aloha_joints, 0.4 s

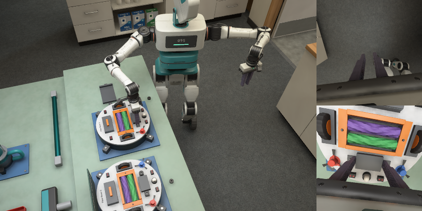R joints 76 45 -70 79 -101 99 -74, 541 -313 102, -1 0 -100, -97 -26 1, 87. L joints 112 78 -96 110 100 -103 52, 383 399 208, 0 0 -100, 32 -95 0, 25. Torso joints 364. Base. Camera 1573 -201 1440, -64 2 -77, 4 100 -1
[1.948, 1.368, -1.676, 1.927, 1.738, -1.793, 0.904, 0.20, 1.332, 0.790, -1.213, 1.374, -1.772, 1.724, -1.290, 0.68, 0.364, 0.000, 0.000, 0.000]

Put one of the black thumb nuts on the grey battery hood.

[1.949, 1.368, -1.676, 1.927, 1.738, -1.793, 0.903, 0.20, 1.365, 0.872, -1.176, 1.600, -1.697, 1.809, -1.285, 0.37, 0.364, 0.000, 0.000, 0.000]
